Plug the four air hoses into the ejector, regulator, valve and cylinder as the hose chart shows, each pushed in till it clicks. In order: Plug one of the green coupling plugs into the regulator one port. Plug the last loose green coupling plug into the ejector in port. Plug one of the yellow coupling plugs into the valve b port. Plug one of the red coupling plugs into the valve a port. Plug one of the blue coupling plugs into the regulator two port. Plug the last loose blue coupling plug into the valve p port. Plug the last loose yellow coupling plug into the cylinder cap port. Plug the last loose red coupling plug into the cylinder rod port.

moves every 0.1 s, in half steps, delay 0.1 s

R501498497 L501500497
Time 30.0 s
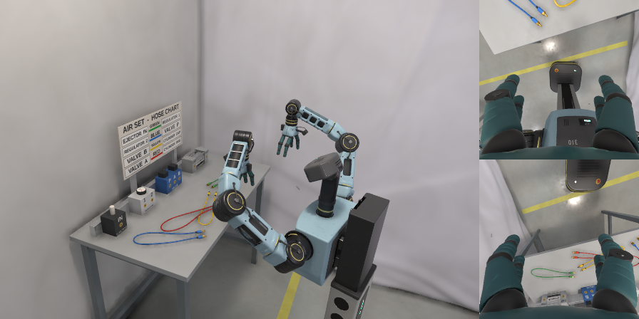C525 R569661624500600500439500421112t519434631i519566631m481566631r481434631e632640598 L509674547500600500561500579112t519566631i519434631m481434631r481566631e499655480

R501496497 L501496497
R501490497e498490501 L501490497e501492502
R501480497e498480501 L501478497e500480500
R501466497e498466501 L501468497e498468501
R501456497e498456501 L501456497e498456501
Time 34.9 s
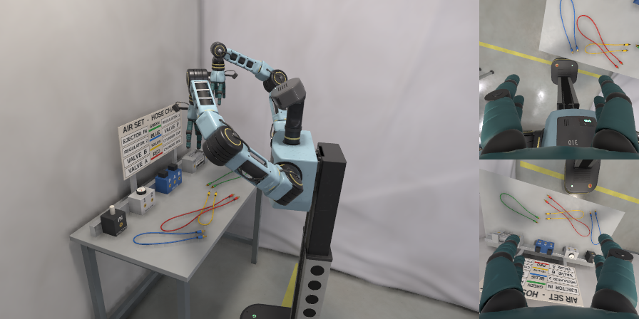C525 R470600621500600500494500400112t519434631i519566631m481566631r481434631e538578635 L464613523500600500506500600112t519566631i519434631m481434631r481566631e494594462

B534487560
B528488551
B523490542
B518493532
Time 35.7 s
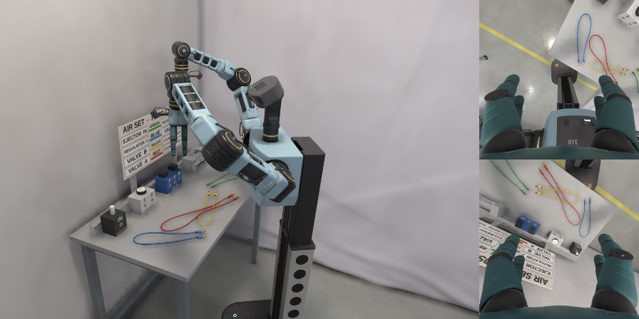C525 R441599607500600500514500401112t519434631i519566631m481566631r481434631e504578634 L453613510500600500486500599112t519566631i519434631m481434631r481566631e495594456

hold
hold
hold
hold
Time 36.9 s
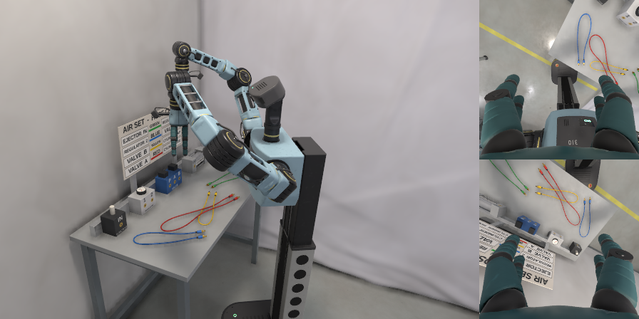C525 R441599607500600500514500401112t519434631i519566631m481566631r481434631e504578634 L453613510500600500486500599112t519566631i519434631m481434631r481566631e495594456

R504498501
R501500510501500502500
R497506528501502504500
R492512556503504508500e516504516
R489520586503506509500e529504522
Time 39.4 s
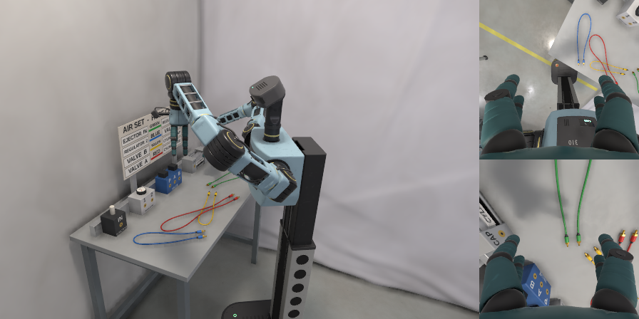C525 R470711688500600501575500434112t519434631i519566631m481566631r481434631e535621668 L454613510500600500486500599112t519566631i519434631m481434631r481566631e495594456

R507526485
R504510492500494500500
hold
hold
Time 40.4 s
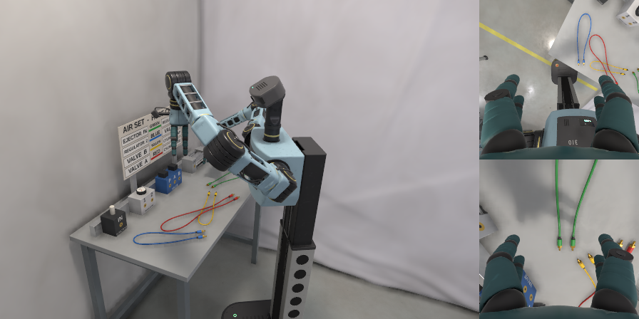C525 R471716686500600500580500440112t519434631i519566631m481566631r481434631e535622668 L454613510500600500486500599112t519566631i519434631m481434631r481566631e495594456

hold
R504500499t500501500i500499500m500499500r500501500 L505502496500498500500
R504512499t500512500i500488500m500488500r500512500 L509512484500488500500e514496485
R503530497 L515526470500472500500e529494467
R501552497t500511500i500489500m500489500r500511500 L525548445501448502500e554492441
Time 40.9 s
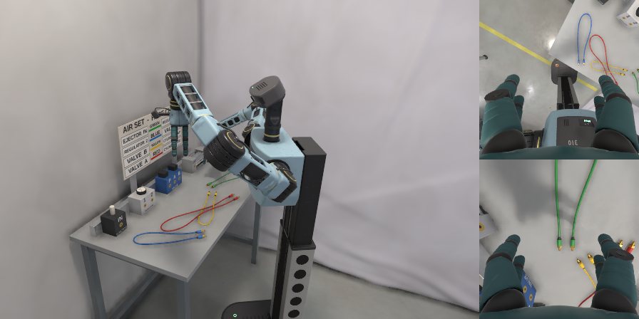C525 R471717686500600500580500440104t519440632i519560632m481560632r481440632e535622668 L454614509500600500483500598112t519566631i519434631m481434631r481566631e497593453

R503570497t500511499i500490499m500490499r500510499 L535570423500428500500e566506420
R503574497t500511498i500489500m500489500r500511500 L542586405502412499500e572522408
R503566497t500511493i500489495m500489495r500511495 L543592398502404499500
R501550497t500515485i500488489m500488489r500512489 L545594396500402500500
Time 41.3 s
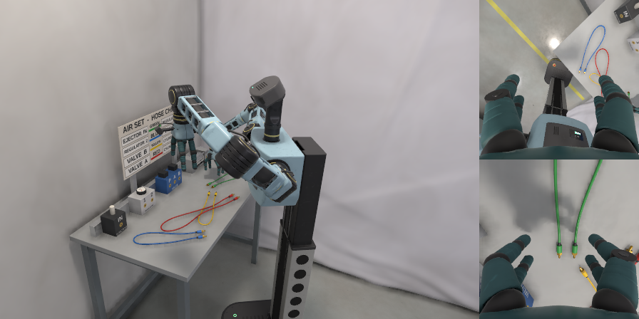C525 R471727685500600500580500440080t519453631i519549631m481549631r481451631e530625669 L458624498500600500450500587112t519566631i519434631m481434631r481566631e505594443

R502534499t500515483i500484483m500484483r500516483 L545596398500400500500
R502518499t500513486i500486484m500486484r500514484 L545596398499400498500
Rt500509491i500489488m500489488r500511488 L545596398499400498500
Rt500508496i500491492m500491492r500509492 L545596398499400498500
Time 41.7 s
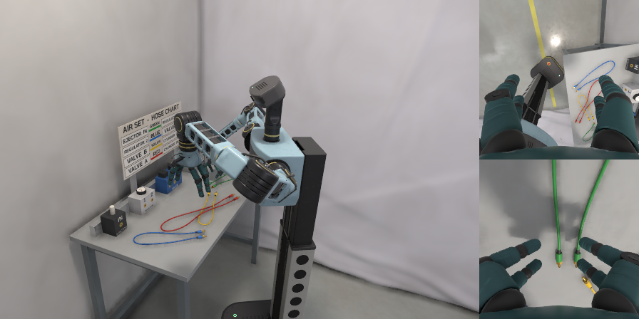C525 R471734685500600500580500440042t519472612i519530615m481530615r481470615e526628670 L466642479499600501407499538112t519566631i519434631m481434631r481566631e521608425

Rt500503498i500492495m500492495r500508495 L545596398499402498500
Rt500503499i500498498m500498498r500502498 L545596398499402498500
Ri500498499m500498499r500502499 L545596396497400499500
Rt500502499i500498499m500498499r500502499 L545596396497400499500
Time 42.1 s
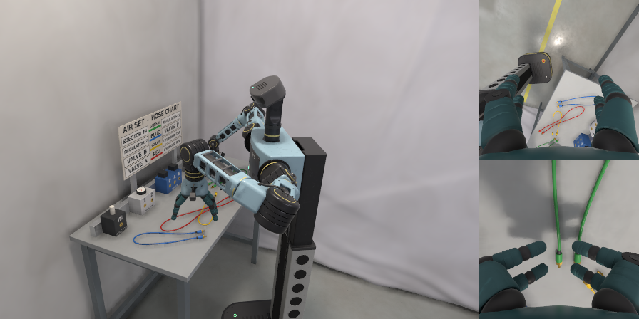C525 R471734685500600500580500440030t519477609i519523610m481523610r481477610e526628670 L473659462500600501402500481112t519566631i519434631m481434631r481566631e536624417

Rt500503498i500494497m500494497r500506497 L543596397497400499500
Rt500502500i500497499m500497499r500503499 L542594401497404499500
R502500499t500500501i500499500m500499500r500501500 L540588408497410499500
Rt500499501i500501501m500501501r500499501 L537576417497422499500
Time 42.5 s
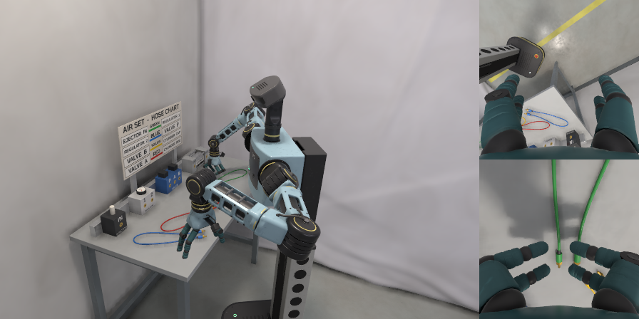C525 R471734685500600500580500440024t519480608i519520608m481520608r481480608e526628670 L480675446500600501428501431112t519566631i519434631m481434631r481566631e551640417

L531562430497436499500
L522544448497452499500
L517530463497466499500
L509516478
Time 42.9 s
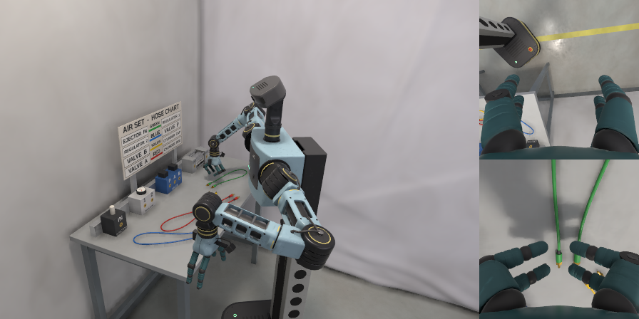C525 R471734685500600500580500440025t519479609i519521609m481521609r481480609e526628670 L485685435500600501457501410112t519566631i519434631m481434631r481566631e559646419

hold
hold
L502500499498498501500
L502500499
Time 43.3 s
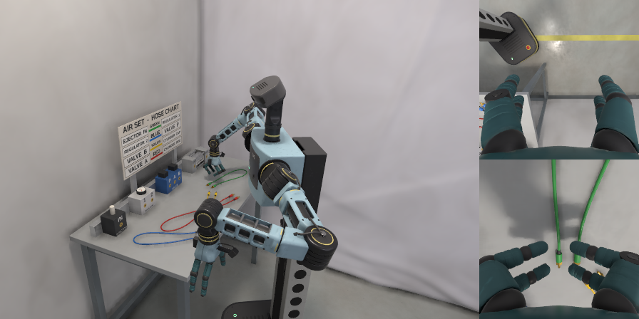C525 R471734685500600500580500440025t519479609i519521609m481521609r481479609e526628670 L486687433500600500462500407112t519566631i519434631m481434631r481566631e559646420

hold
L502500499500500500500
hold
hold
hold
R501500502
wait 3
R495514491
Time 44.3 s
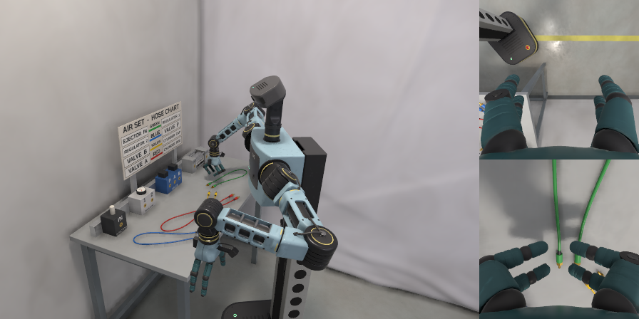C525 R471734685500600500580500440025t519479609i519521609m481521609r481479609e526628670 L486687433500600500463500407112t519566631i519434631m481434631r481566631e559646420

R490530484
R485546480
R484554478500502500500
R488554483
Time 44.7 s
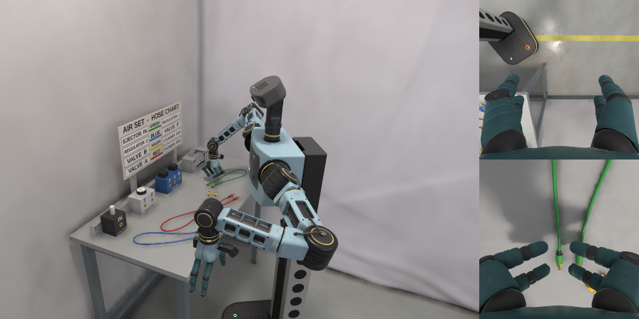C525 R470738684500600500580500440025t519479609i519521609m481521609r481479609e523630670 L486687433500600500463500407112t519566631i519434631m481434631r481566631e559646419

R492548488
R498540494
R501534497
hold
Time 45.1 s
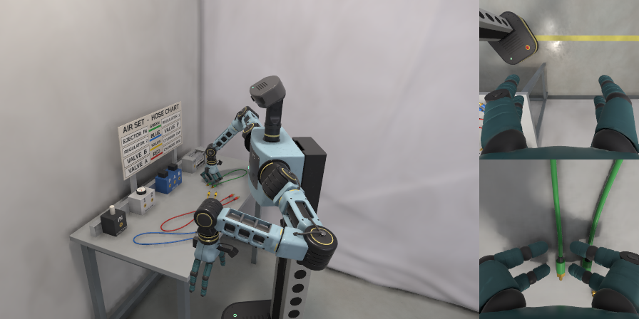C525 R468748681500600500579500439025t519479609i519521609m481521609r481479609e517636670 L485687433500600500463500407112t519566631i519434631m481434631r481566631e559646420

R500510500
Rm500501501r500499501
Ri500501501
hold
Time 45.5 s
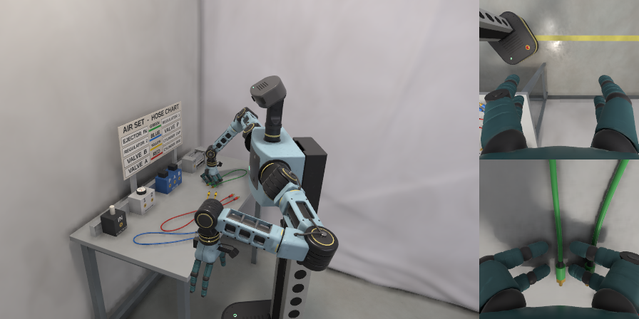C525 R468749681500600500579500439025t519479608i519521608m481520608r481480608e516636670 L486687433500600500463500407112t519566631i519434631m481434631r481566631e559646420

Rt500499501
Rt500504501i500496501m500496501r500504501
R502510499
R502512499t500504501i500496501m500496501r500504501
R502514499t500504501i500496501m500496501r500504501
Rt500504501i500496501m500496501r500504501
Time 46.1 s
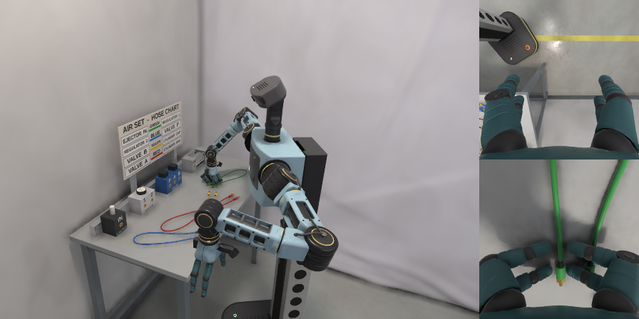C525 R468749681500600500579500439016t519484608i519516608m481516608r481484608e516636670 L486687433500600500463500407112t519566631i519434631m481434631r481566631e559646420

Rt500504501i500496501m500496501r500504501
Rt500504501i500496501m500499501r500501501
Rt500504501i500496501m500502501r500498501
Rt500504501i500496501
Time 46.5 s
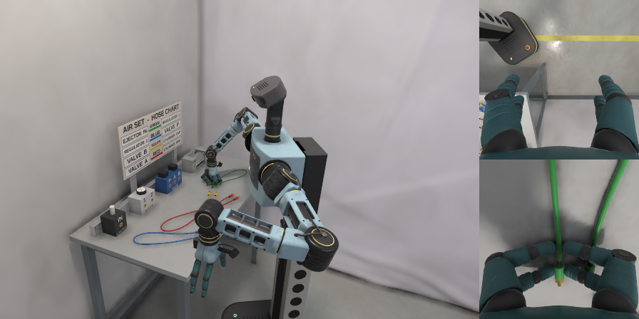C525 R468749681500600500579501439007t519489608i519512608m481513608r481487608e516636670 L486687433500600500463500407112t519566631i519434631m481434631r481566631e559646420

Rt500504501i500496501
hold
Rt500501499i500497498m500497499r500504499
Rt500507494i500488491m500487492r500513492
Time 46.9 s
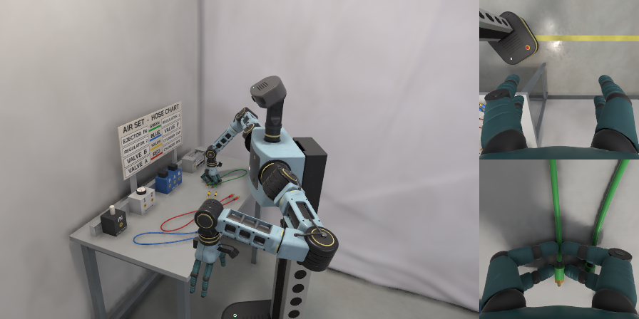C525 R468749681500600501579501439001t519492608i519510608m481514608r481486608e516636670 L486687433500600500463500407112t519566631i519434631m481434631r481566631e559646420

Rt500512489i500482483m500480484r500520484
Rt500513489i500481482m500480483r500519483
hold
R503508501
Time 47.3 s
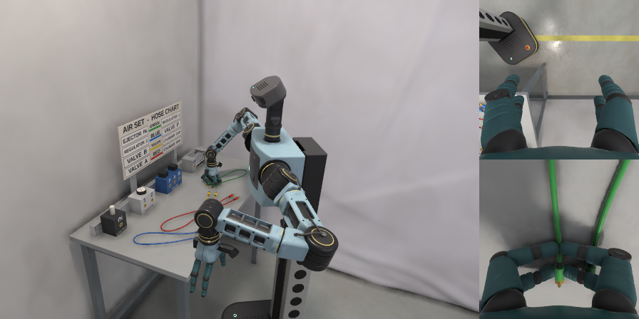C525 R468749681500600500580500439000t519492606i519508606m481511606r481489606e516636670 L486687433500600500463500407112t519566631i519434631m481434631r481566631e559646420

R503496501
R503480501
R503454501
R501426497
R501406496e553464501
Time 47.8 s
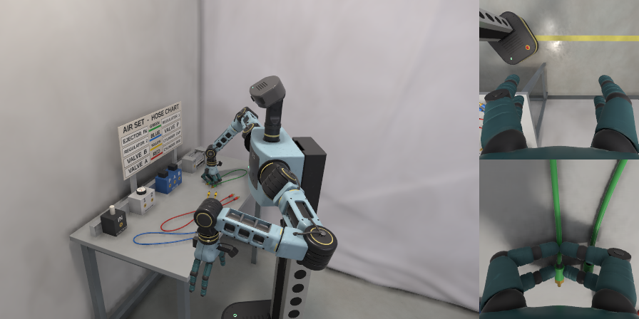C525 R468745682500600500579500439000t519493606i519508606m481511606r481489606e520633670 L485687434500600500463500407112t519566631i519434631m481434631r481566631e559646419

R499396490500504500500
R493394479500510500500
R486394467498518501500
R480396454497526499500
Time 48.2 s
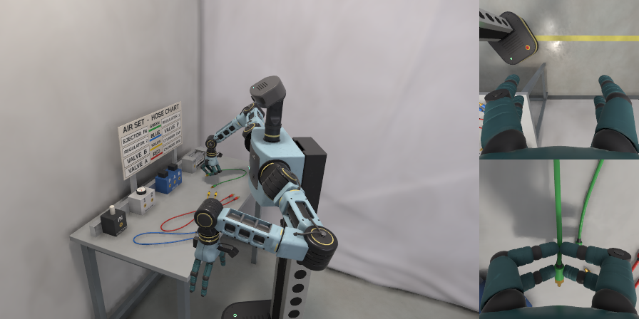C525 R467730680500600501578501438000t519493606i519508606m481511606r481489606e527628670 L486687433500600500463500407112t519566631i519434631m481434631r481566631e559646419

R476400443499532498500
R474404437499534498500
R474408435499534498500
R475418441498532501500
